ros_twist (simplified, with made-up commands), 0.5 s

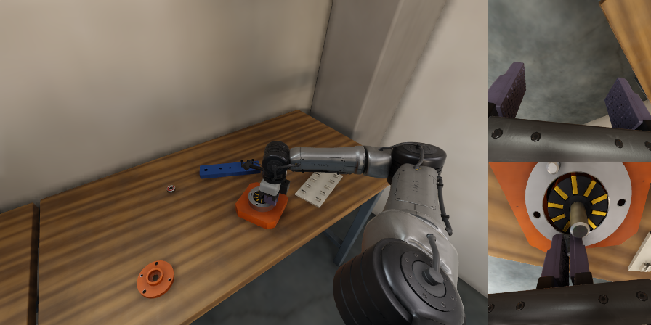R 225 -586 939, 0 0 -100, -20 -98 0, 7. L 517 82 1158, 0 0 -100, 0 -100 0, 94. Base. Head -75 40. Camera 182 -82 1517, 20 -74 -65, -97 -26 0

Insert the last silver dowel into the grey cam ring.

right_twist: {linear: {x: 0.000, y: 0.000, z: -0.010}, angular: {x: 0.00, y: 0.00, z: 0.02}}
right_gripper: {position: 0.017}
left_twist: {linear: {x: 0.000, y: 0.000, z: 0.000}, angular: {x: 0.00, y: 0.00, z: 0.00}}
left_gripper: {position: 0.094}
cmd_vel: {linear: {x: 0.000, y: 0.000}, angular: {z: 0.000}}
head: {pan: 0.00, tilt: 0.00}
